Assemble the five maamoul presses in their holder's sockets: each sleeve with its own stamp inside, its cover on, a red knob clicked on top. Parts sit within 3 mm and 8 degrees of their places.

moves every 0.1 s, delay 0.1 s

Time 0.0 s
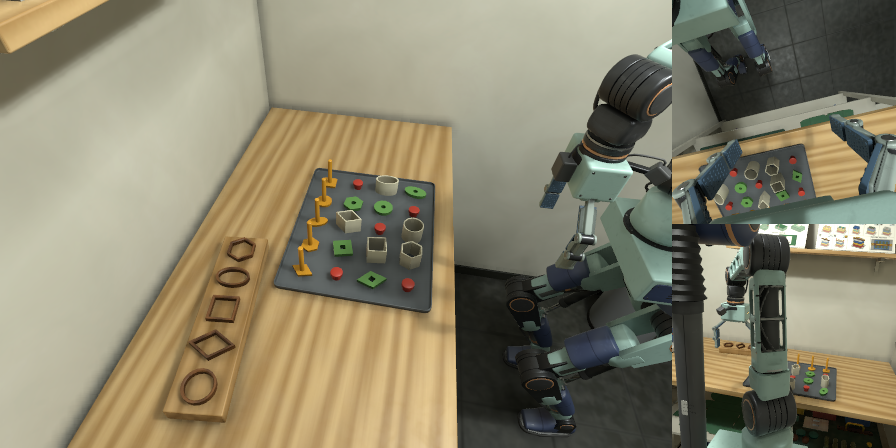C546 R596633368499600500483500402138e676546402

hold
B501501500
B502504500
B505508500
B507512499
B510515499
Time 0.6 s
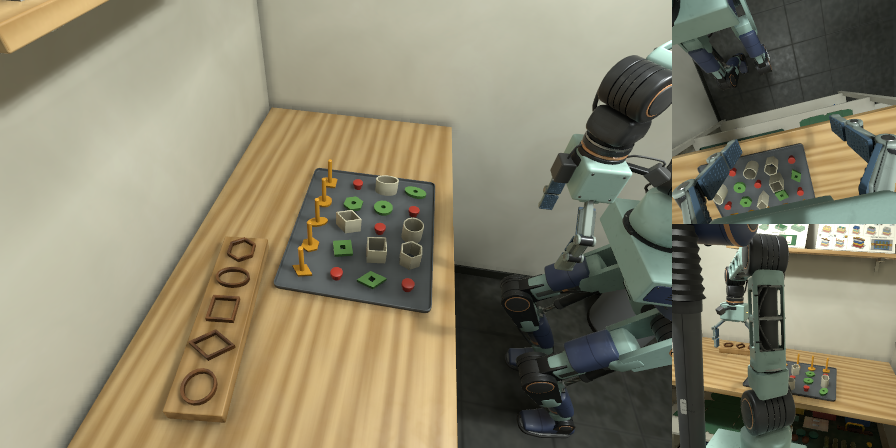C546 R595633367499600500483500402138e675546401

B512519499
B514522499
B516526499
B517528499
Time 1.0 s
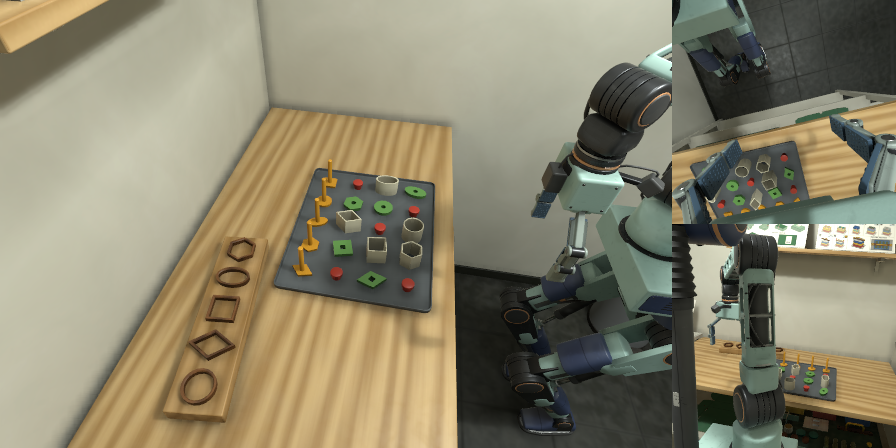C546 R588633360499600500482499402138e668546394

B519531498
B520533498
B521534498
B522536498
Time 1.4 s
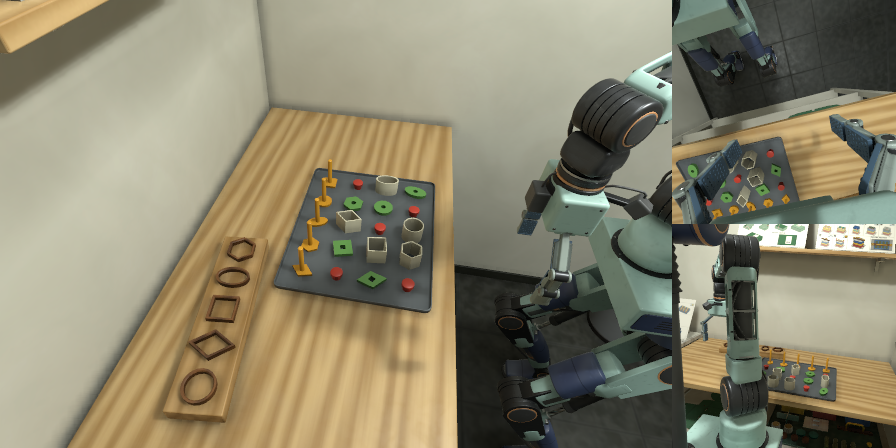C546 R578633349499600500482500402138e658546382

B524538498
B524539498
B524538498
B524538498
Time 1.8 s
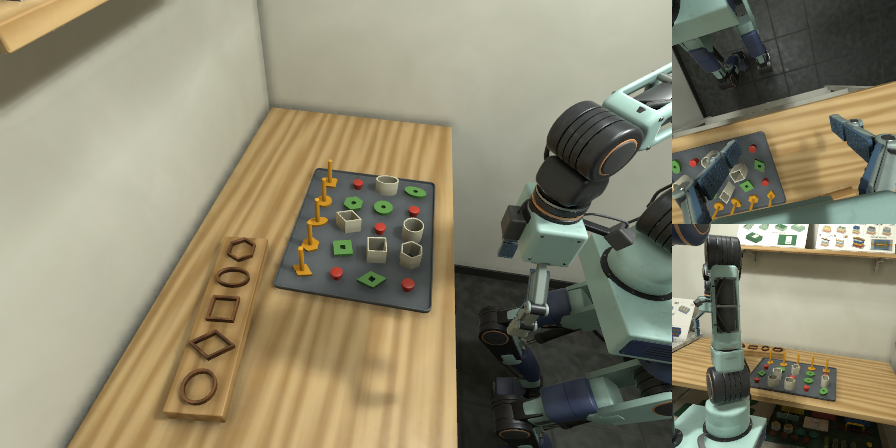C546 R565633335499600500481500402138e645546368

B524538499
B523538499
B522536498
B522535498
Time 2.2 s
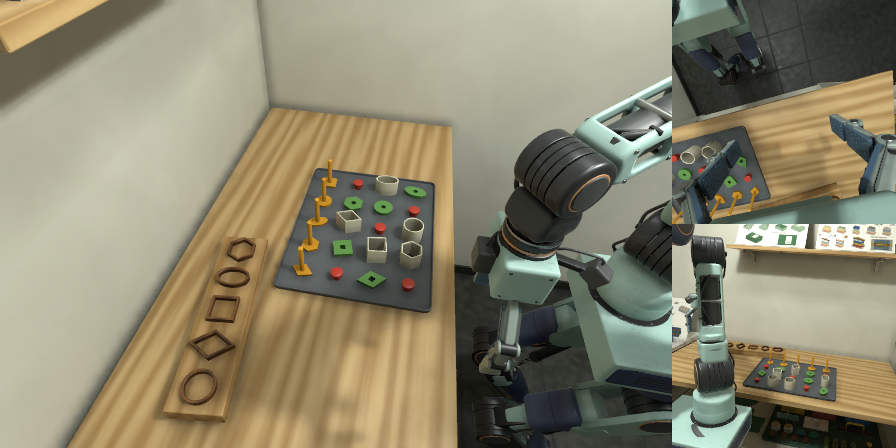C546 R551633322499600500481500402138e632546354

B521533498
B519530498
B517528499
B515525499
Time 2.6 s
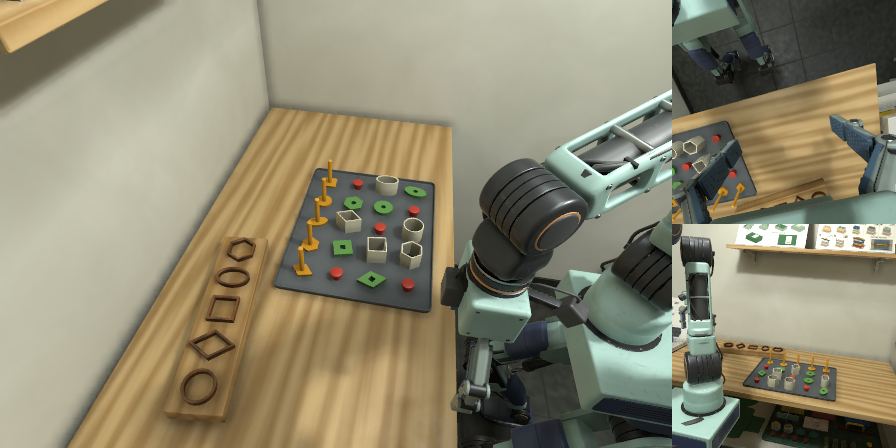C546 R539633310499600500480500402138e620546342

B513522499
B512518499
B510515499
B507512499
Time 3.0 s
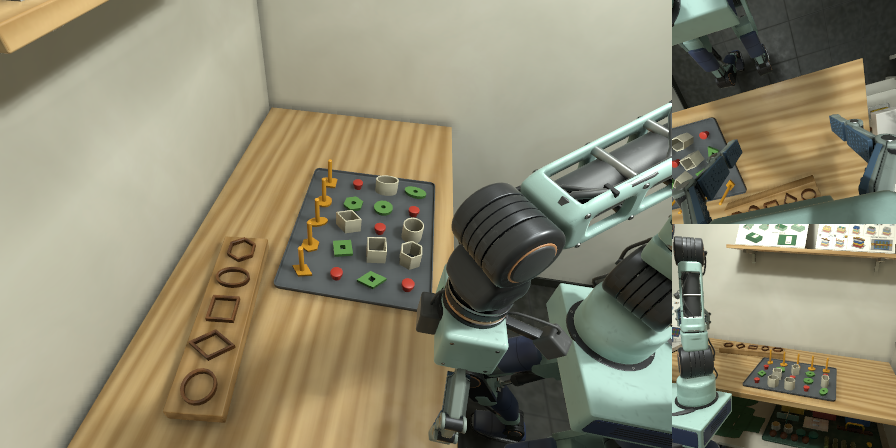C546 R531633302499600500480500402138e612546334

B505508500
hold
hold
hold
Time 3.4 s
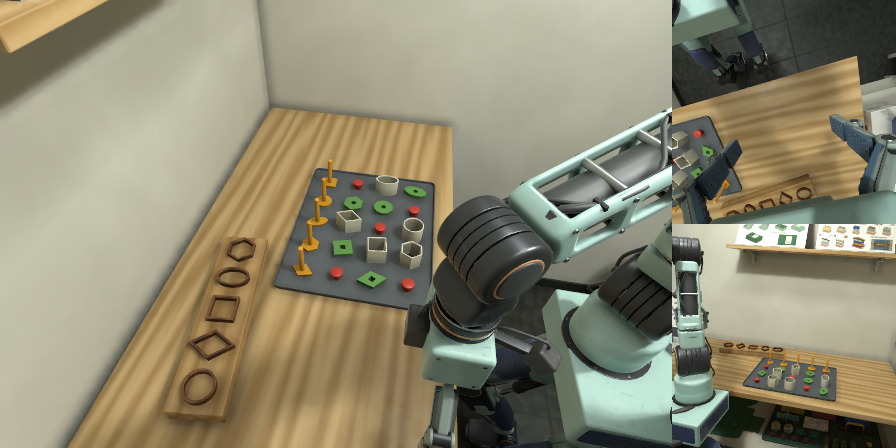C546 R528633299499600500480500402138e609546331

hold
hold
hold
R498501503501500501500
R493503510502498502500
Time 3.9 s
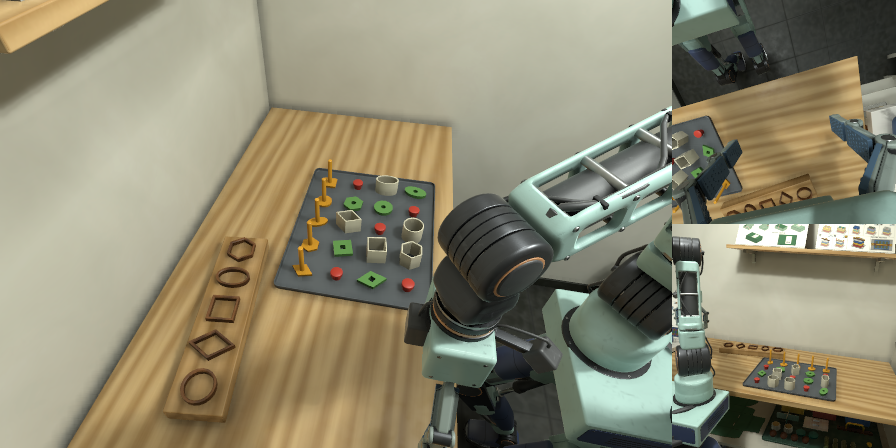C546 R528633299499600500480500402138e609546331

R487505520504497504500
R480508531507495507500
R475509541510493509500
R471509551513491510500
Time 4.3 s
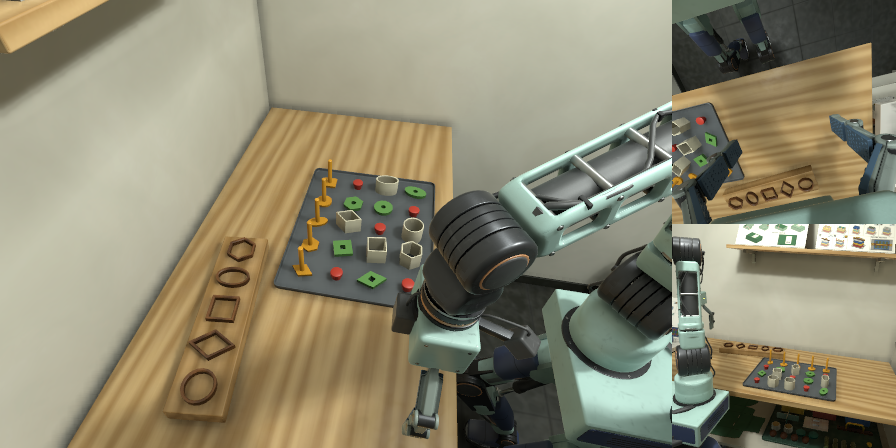C546 R523635307493600506484504401138e609546331

R469507559515488510500
R467505566518484511500
R467503570520481510500
R469501572522478508500
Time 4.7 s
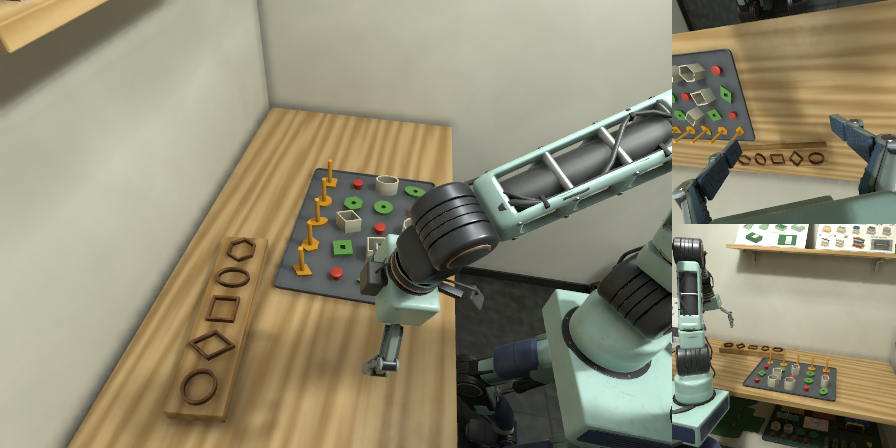C546 R508638331475594523500524403138e607546332

R472499573525475507500
R477499567526472504500
R481500560527468501500
R487503551526466497500
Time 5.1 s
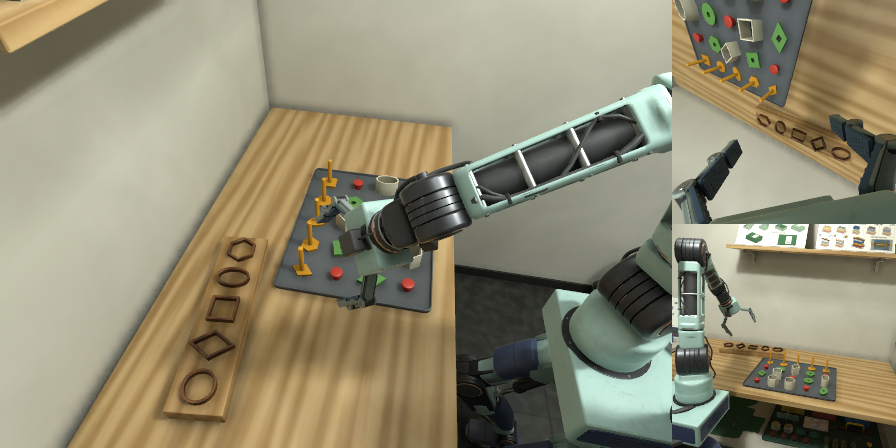C546 R495639362455579540529556423138e606546334

R494508540525464494500
R500514530523463491500
R504518524523460489500e497501503
R505516522523459488500e494501502
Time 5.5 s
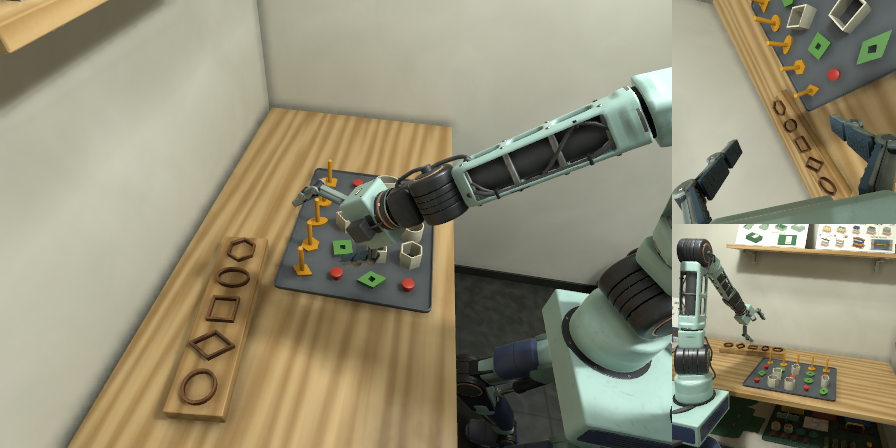C546 R491642380438568539563573473138e606546337

R505511524523458487500
R505504532524460488500
R508500538524461488500
R514500540523463487500
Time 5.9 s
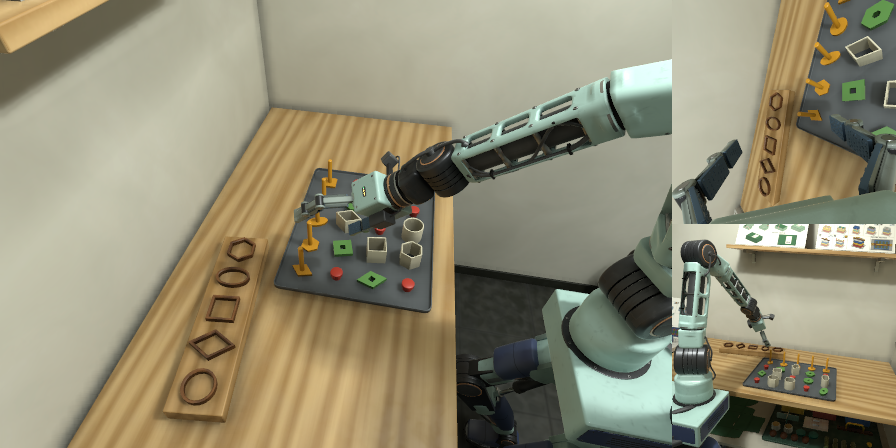C546 R492647391431568523570557542138e601547339

R524503540522465486500
R531506537519468486500
R536508532515472486500e486505511
R539509528512475486500
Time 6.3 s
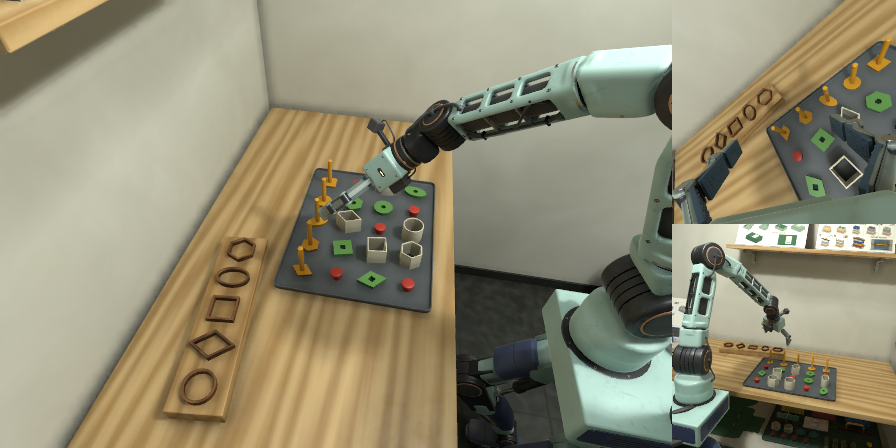C546 R501649409436576511542523588138e595550345

R539508523509479487500
R537507519506483488500
R530505514504487490500
R522503510502491493500
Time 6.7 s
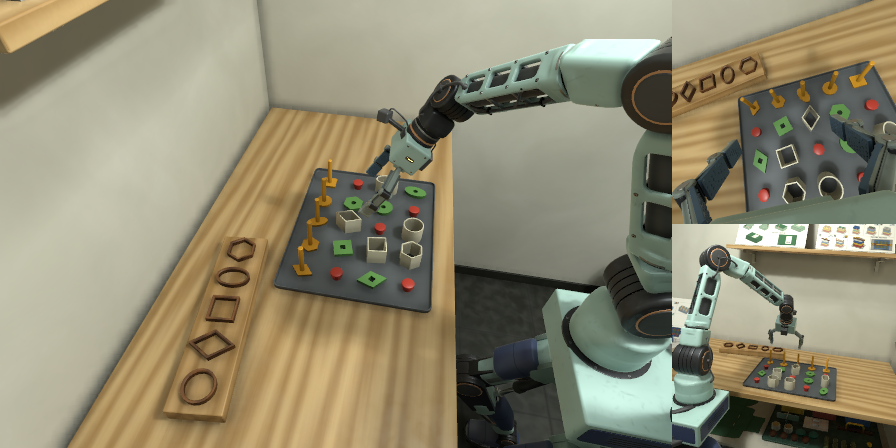C546 R517652420449586504513504599138e591551349

R513502505501495496500
R505502502501498498500
hold
R500500500
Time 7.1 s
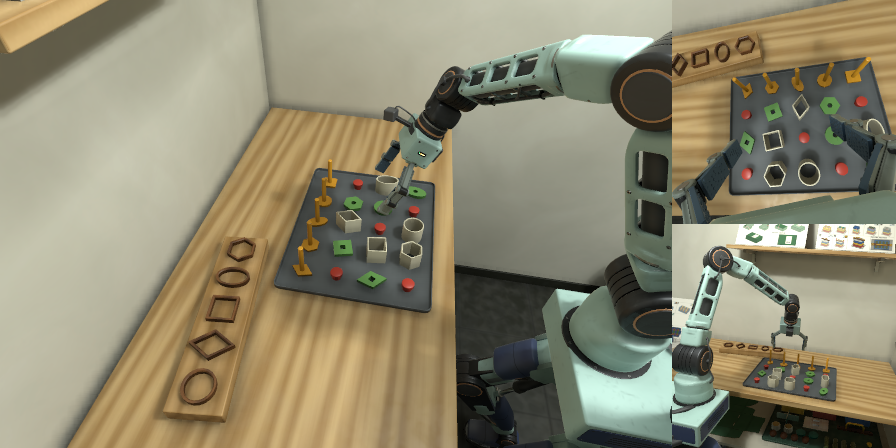C546 R524653423454589502504500600138e590552351

hold
R500500499500500500460
R500505497500500500460
R500511494500500500460
R500523488500500500460
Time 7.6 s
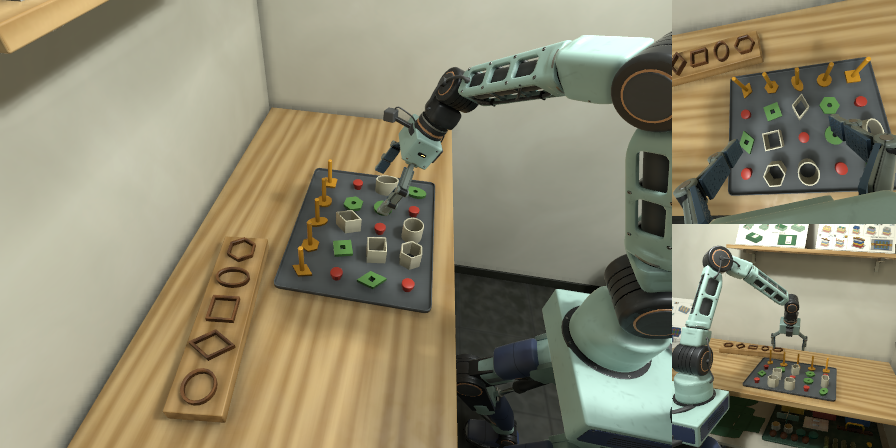C546 R524654423455589502504500600133e590552351

R500533482500500500460
R501536480500500500460
R501533481
R501526486
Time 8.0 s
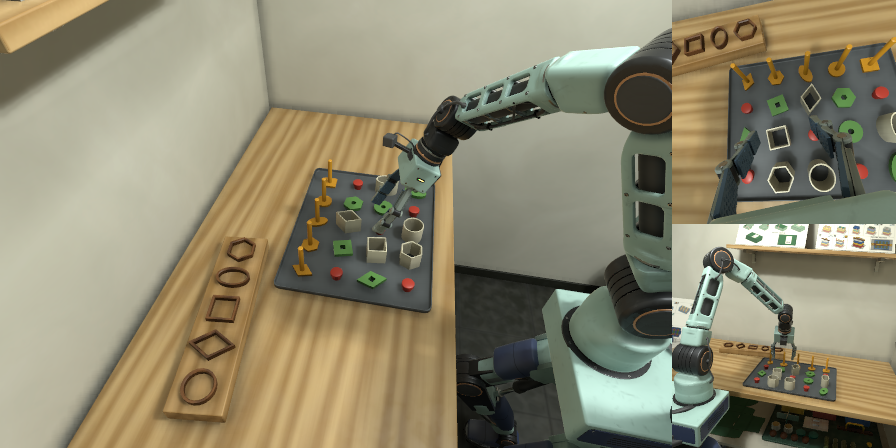C546 R524666416454589502504500600079e588553351

R501518491
R500511494
R500505497
R500502498
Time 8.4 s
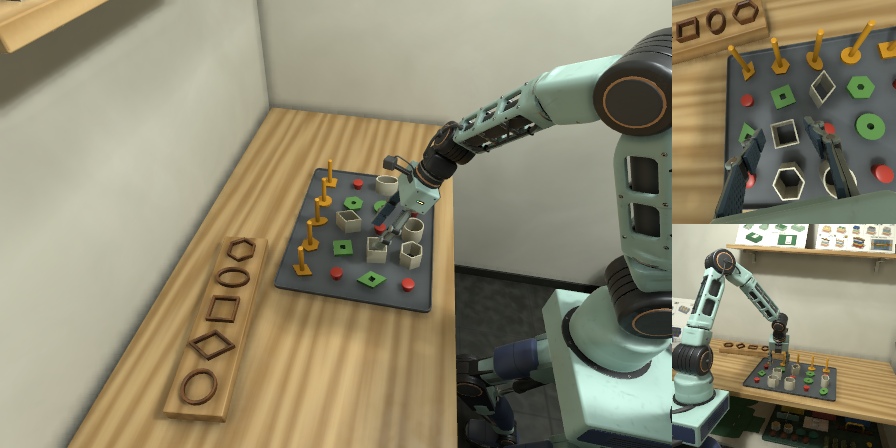C546 R524675411454589502504500600068e586554352

hold
hold
hold
hold
R500509499500501500492e492504500
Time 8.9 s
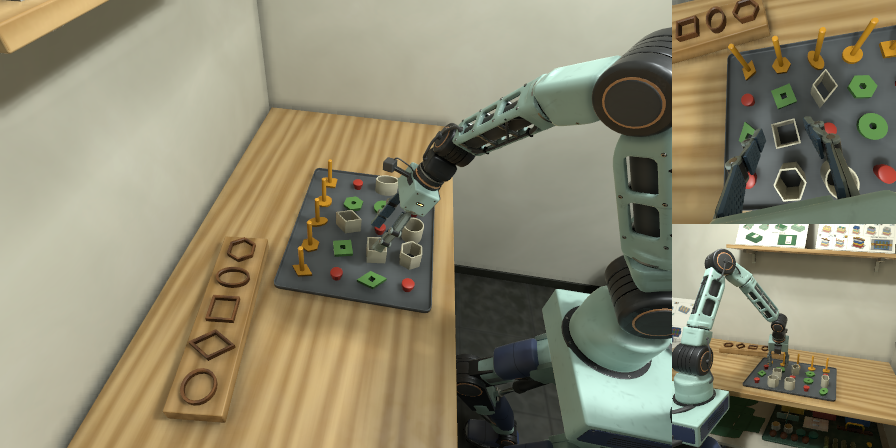C546 R524676411455589502504500600068e586554352

R500517499
R500521499
R501520500
R500514500
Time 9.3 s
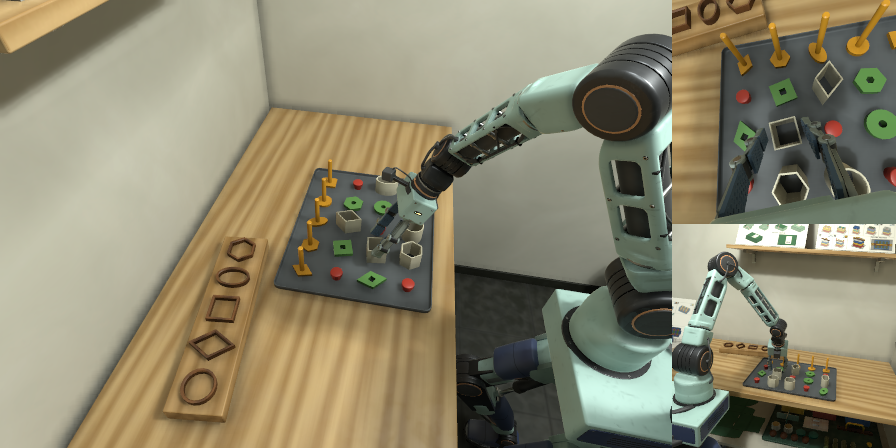C546 R524683410455589502505500600060e582556353

R500508500
hold
hold
hold
R500500500500500500460
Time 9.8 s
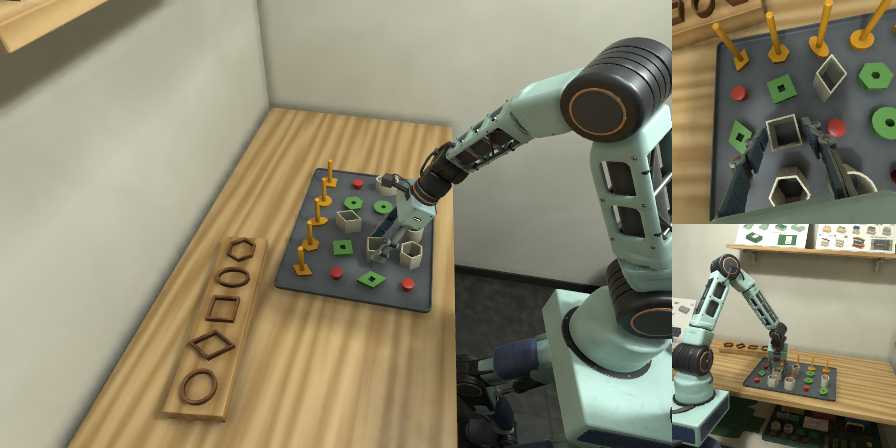C546 R524686410455589502505500600060e579558355

R500500500500500500460
R500500500500500500460
R500500500500500500460
R500500500500500500490
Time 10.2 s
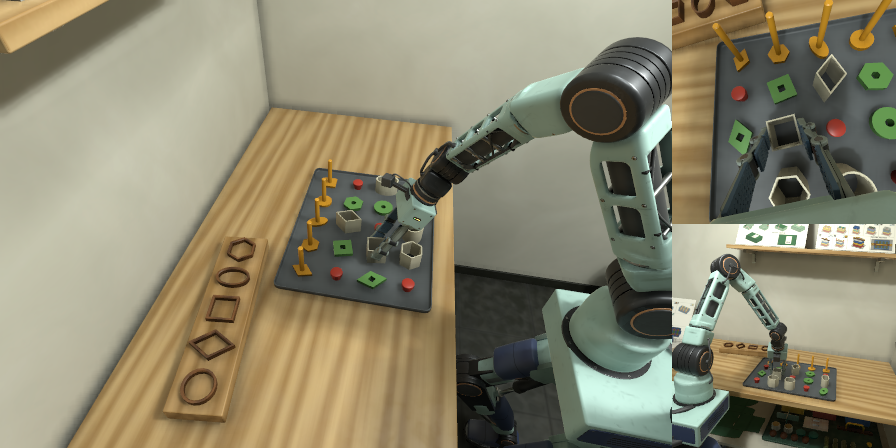C546 R524686410455589502505500600046e579558355

R500500500500500500490
R500500500500500500490
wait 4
R493493496
R485486491
R475479484500500499500
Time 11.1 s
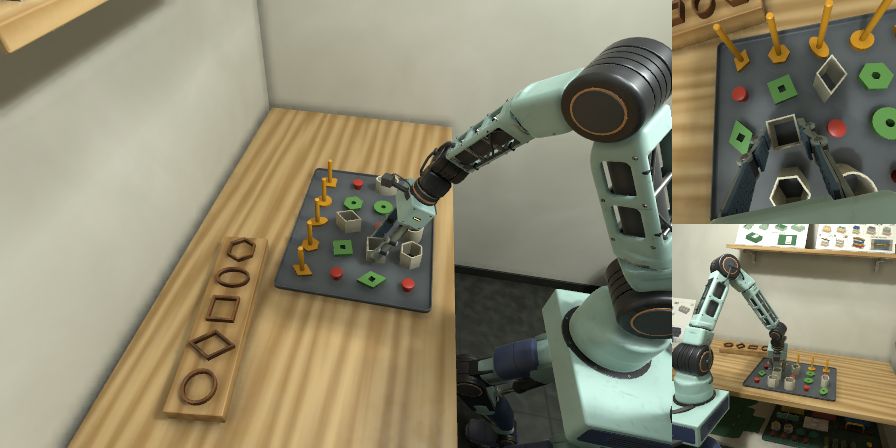C546 R523685410454589502505500600045e580558354

R466476478
R459477472
R458482470
R457485468
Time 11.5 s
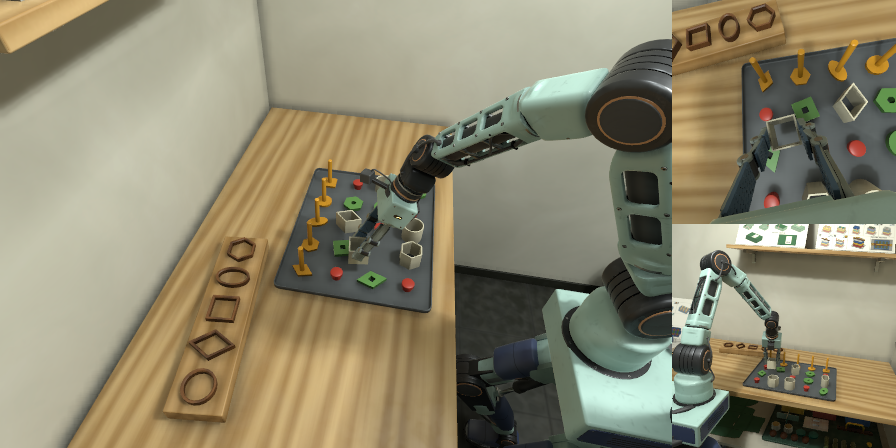C546 R510675400455589502505500600045e581555345

R458488468500501501500
R457490467
R456492467500501500500
R456493469
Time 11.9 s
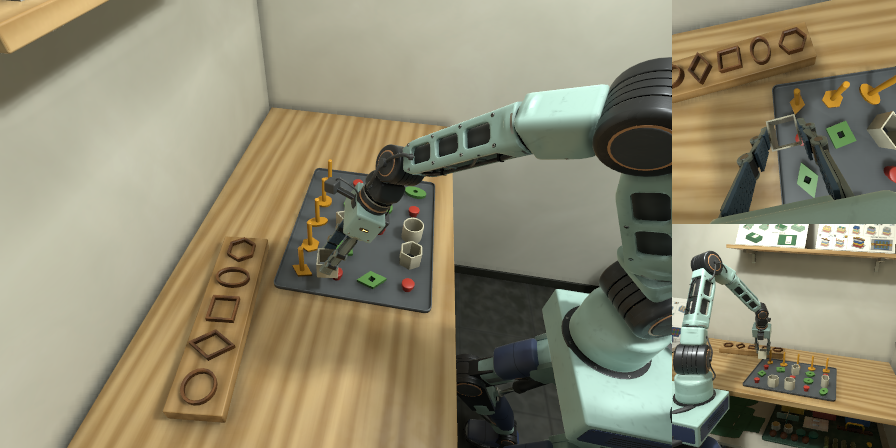C546 R492670385455589503506500600045e578557336

R455494470500501501500
R453496474
R450497477
R448499483500501501500
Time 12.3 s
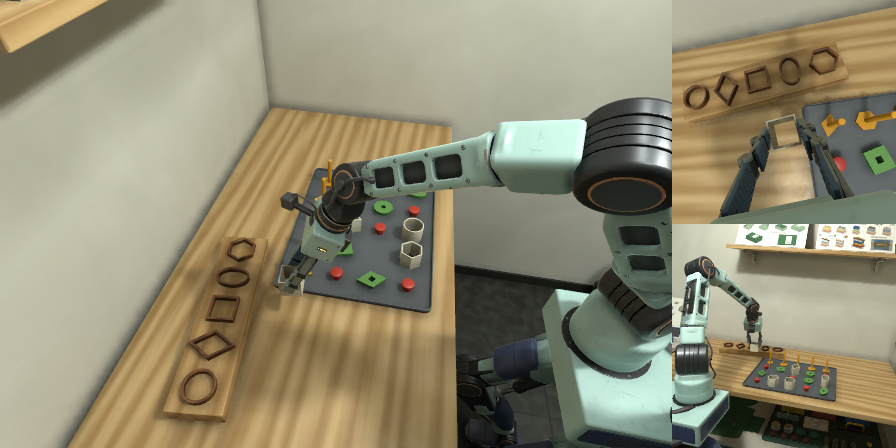C546 R473667371455589503507500600045e569563327

R451501489
R460502496
R470502500
R483501502
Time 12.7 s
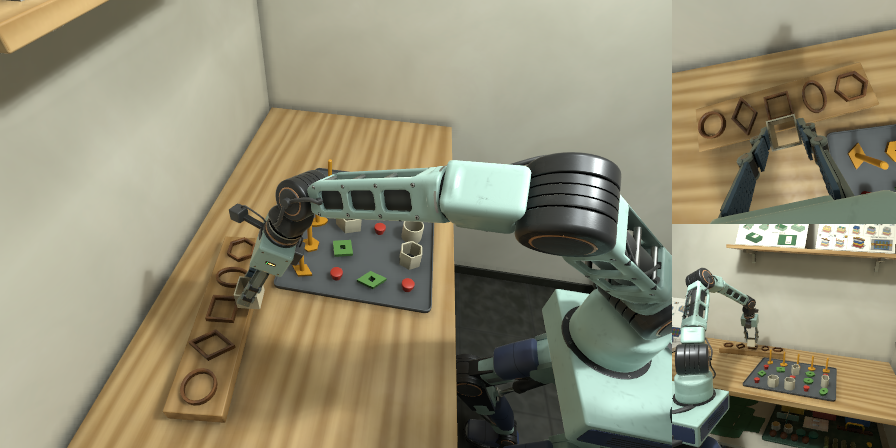C546 R453667364456590504508500600045e557575323

R492500502
hold
hold
hold
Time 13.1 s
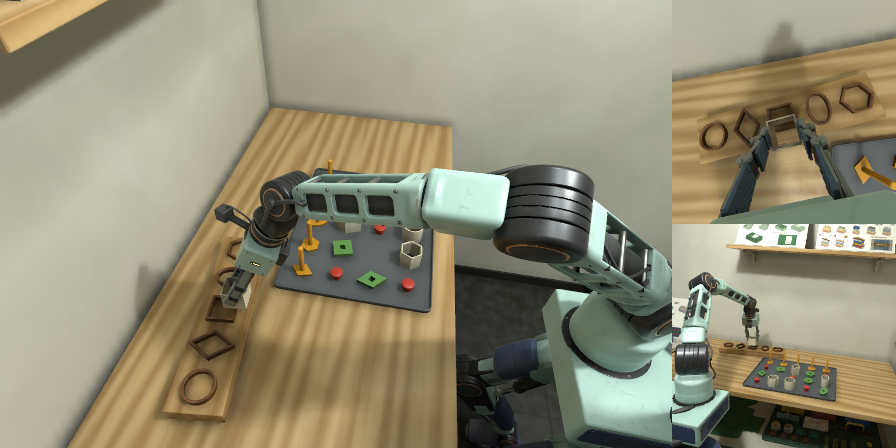C546 R447668365455589503508500600045e554579324

hold
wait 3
R493503500
R485507500
R480511500
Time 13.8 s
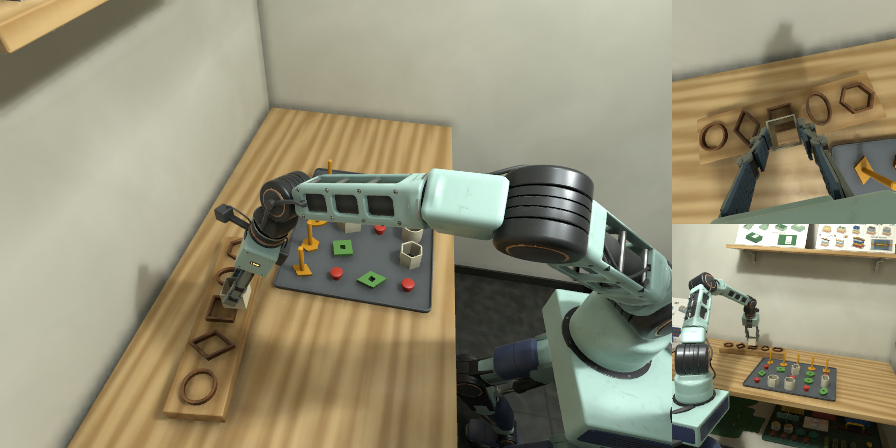C546 R447668365454589503508500600045e553580325

R479511500
R485510501
R492509500
R497508500
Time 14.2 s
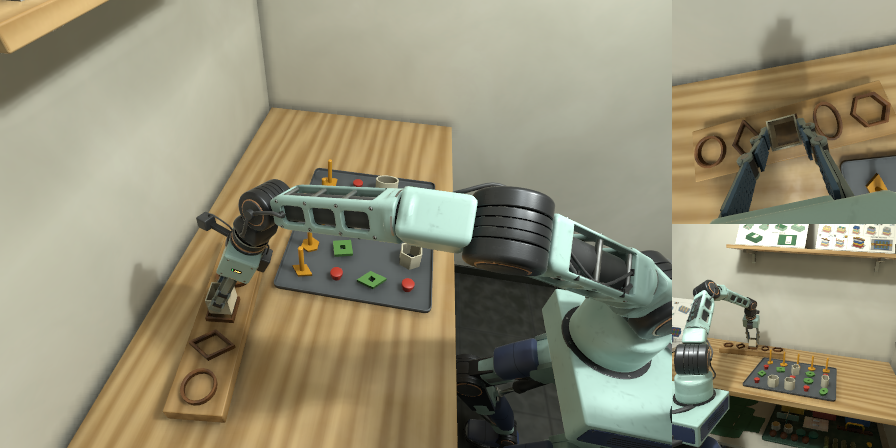C546 R439673364455589503508500600045e547588326

R500508500
R500509501
R499510501
R499508500
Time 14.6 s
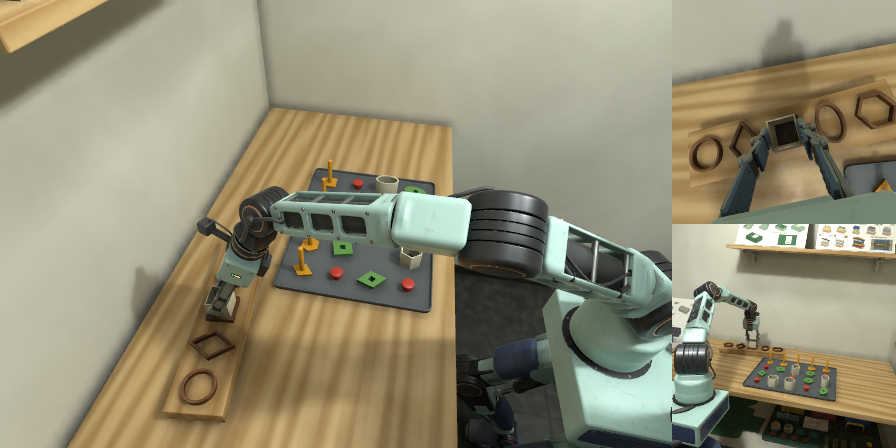C546 R438676364455589503508500600045e546589327

R500504500
hold
R499504500
hold
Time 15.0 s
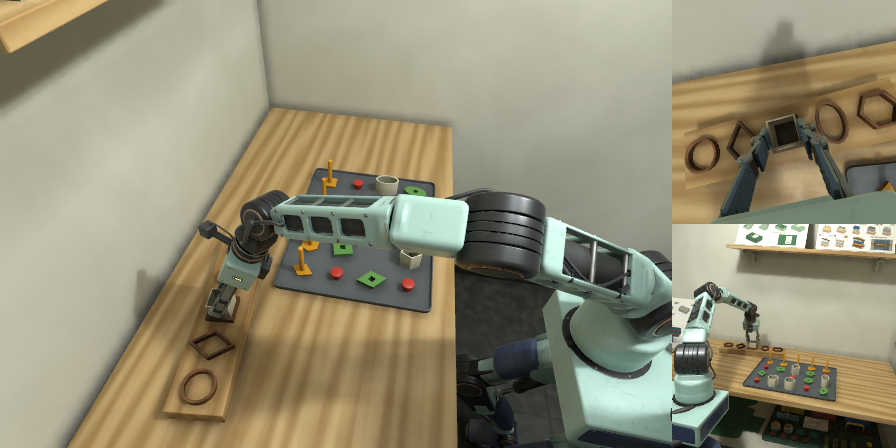C546 R438678364454589503508500600045e546590327

hold
R499505500500500499516
hold
hold
hold
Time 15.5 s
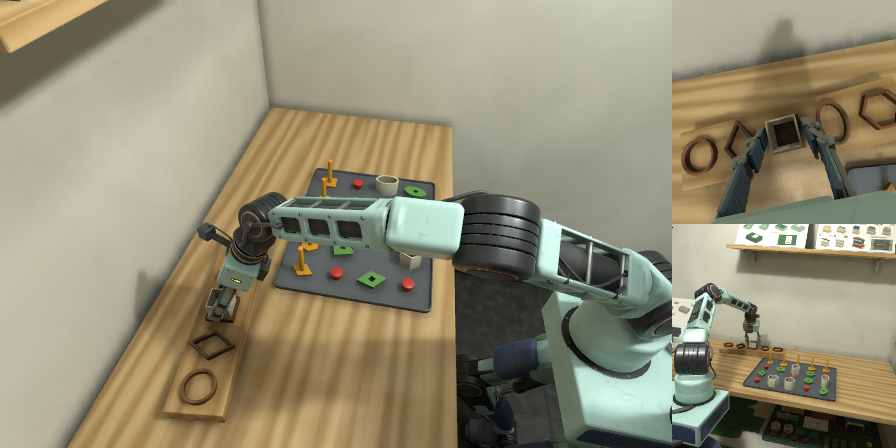C546 R438679365455589503508500600061e545591327

hold
hold
R509494499
R520488499
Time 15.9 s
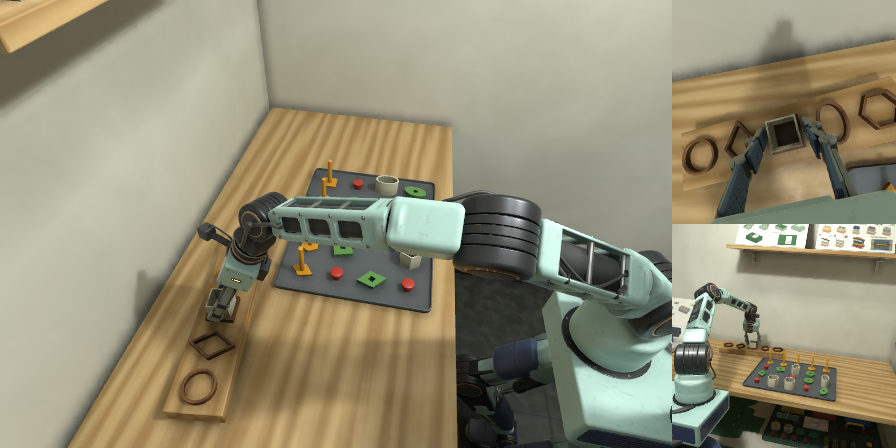C546 R438679364455589503508500600061e545590327

R533480503
R542477510
R546478519500499500500
R546481528500498499500
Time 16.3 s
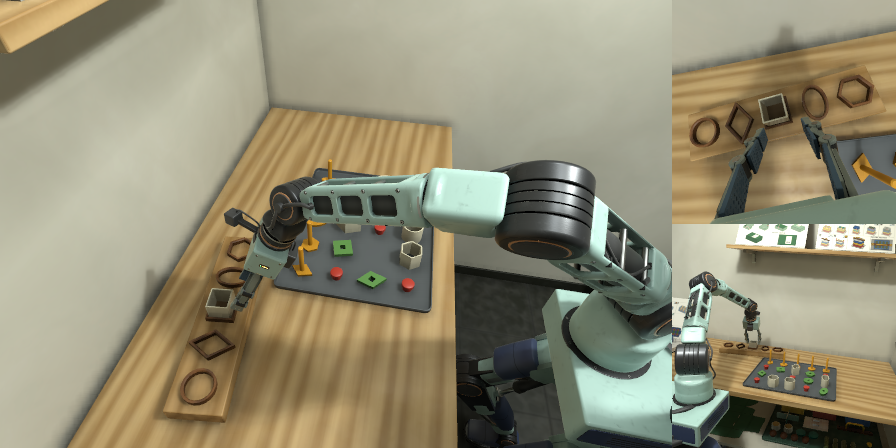C546 R453670368454589503508500600061e554578325

R541486534500496499500
R537489539500495499500
R535492543499495499500
R533494545499495499500
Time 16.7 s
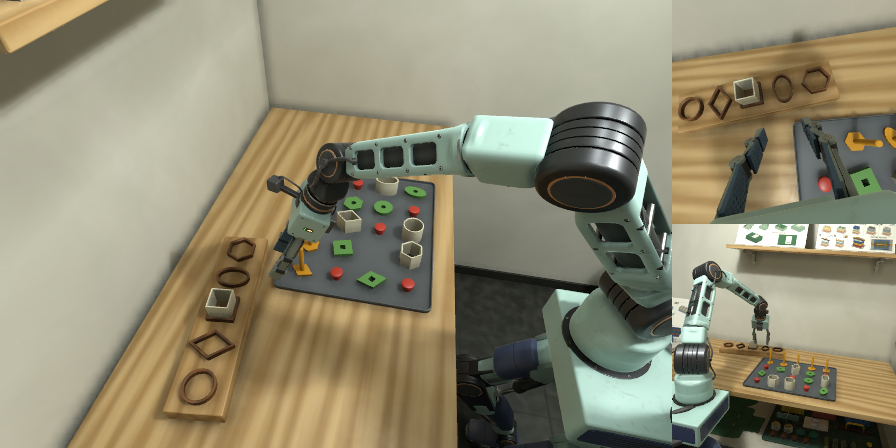C546 R470664384454589501502500600061e565566333

R532496546500494499500
R532498546500494500500
R531501545500494500500
R532504544500494500500
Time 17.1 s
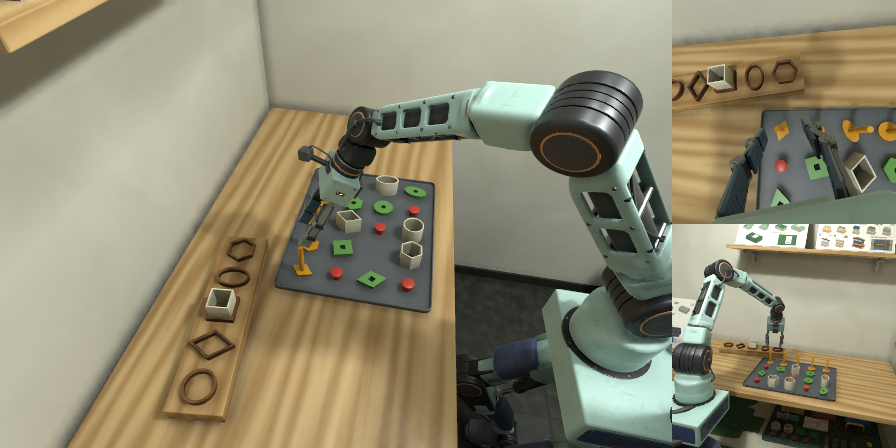C546 R483663405454589497493500600061e568564346

R533509543500495500500
R535513543500495500500
R534517540500495499500
R532520536500496500500
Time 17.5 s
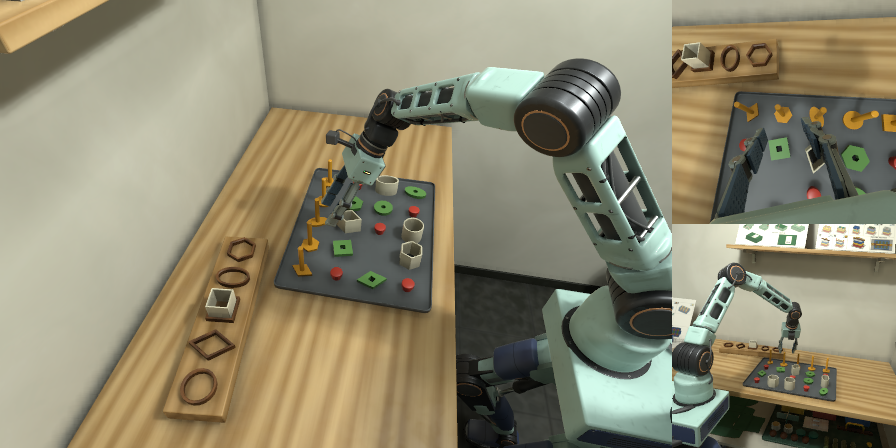C546 R497667424455589493484500599061e569566359

R525518526500497500500
R518515518
R510509510
R505505505
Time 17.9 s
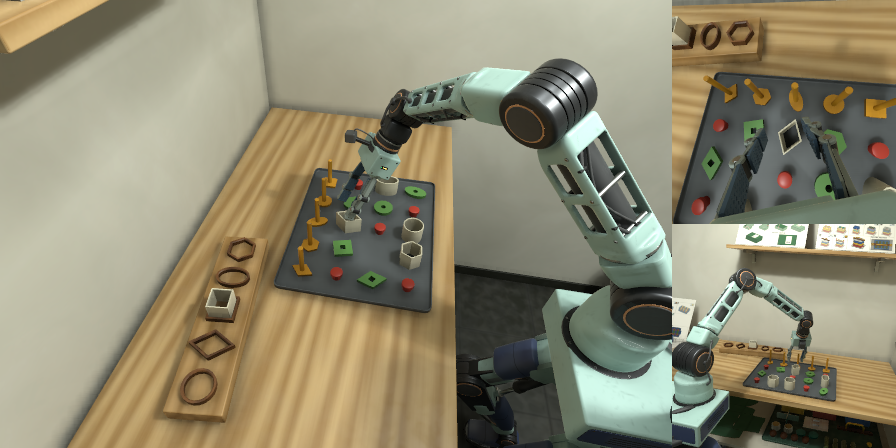C546 R507675435456589491481500598061e569571370

hold
hold
hold
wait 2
R501509500500499500492
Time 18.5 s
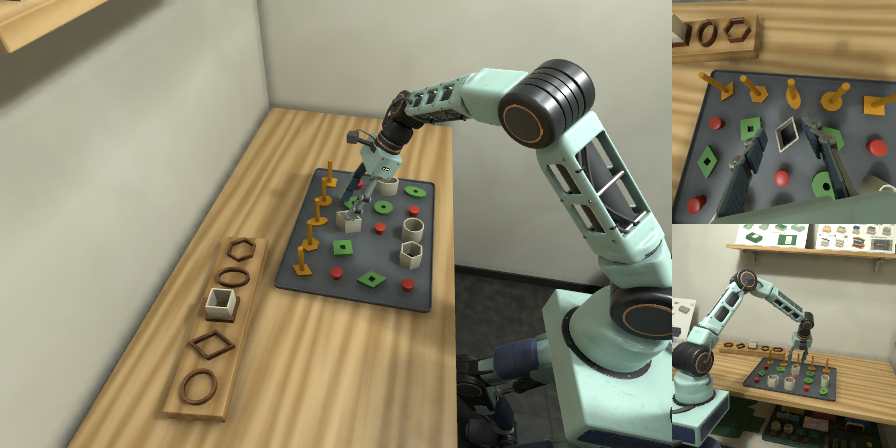C546 R507675435456589491481500598061e569571371

R501518500
R501523500
R501521500
R501515500
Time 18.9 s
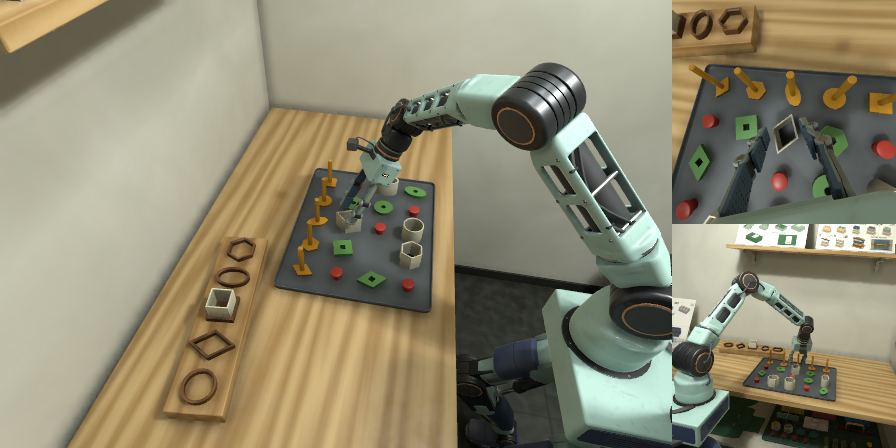C546 R507682436456589491480500598053e567573373

R500508500
hold
R500501500
R500500500500500500460
